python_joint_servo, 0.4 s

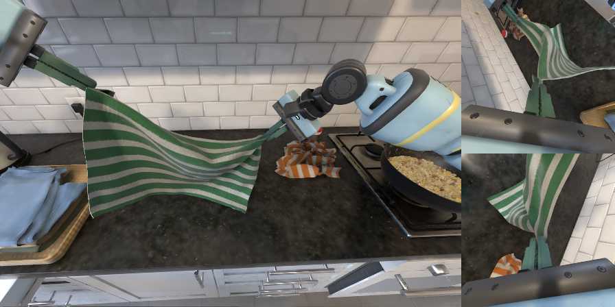R joints 101 42 -71 102 92 -70 -81, 534 -110 1129, 28 51 -81, 55 61 57, 3. L joints 129 66 -77 104 117 -80 -98, 463 269 1297, 37 -54 -76, -45 61 -65, 2. Torso joints 482. Base. Head 0 42. Camera 142 0 1411, 74 0 -67, 0 -100 0
right.servo_j([1.771, 0.737, -1.247, 1.777, 1.597, -1.225, -1.422])
right.gripper.move(0.003)
left.servo_j([2.252, 1.149, -1.352, 1.813, 2.040, -1.390, -1.717])
left.gripper.move(0.002)
torso.move(0.482)
base.move(0.000, 0.000, 0.000)
head.move(0.001, 0.732)

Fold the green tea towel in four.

right.servo_j([1.883, 0.750, -1.221, 1.802, 1.563, -1.339, -1.387])
right.gripper.move(0.000)
left.servo_j([2.214, 1.123, -1.387, 1.791, 1.894, -1.378, -1.763])
left.gripper.move(0.000)
